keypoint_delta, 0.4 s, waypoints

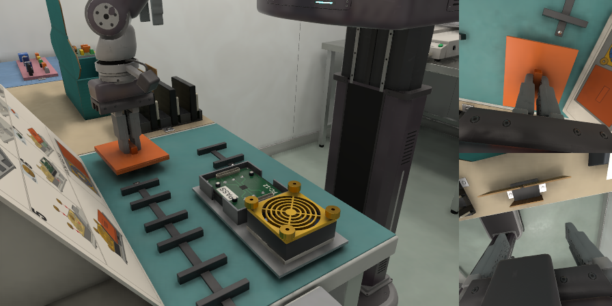R -225 115 1094, 0 100 0, -52 0 85, 94. L -189 279 604, 1 100 -2, -81 0 -58, 11. Base. Camera 1173, -1 45 90, 100 2 0

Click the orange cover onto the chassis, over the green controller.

R501500500499500500499499500 L620471422509499505492499492 B500500500
